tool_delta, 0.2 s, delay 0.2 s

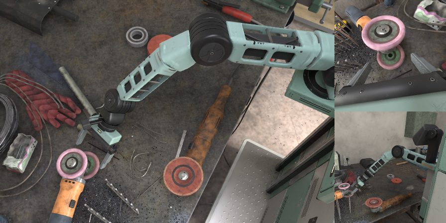R -245 1044 346, -49 71 -51, -72 0 69, 110. Camera 1096, 1 90 43, 100 -1 0

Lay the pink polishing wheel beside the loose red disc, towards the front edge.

R499500541501501500500
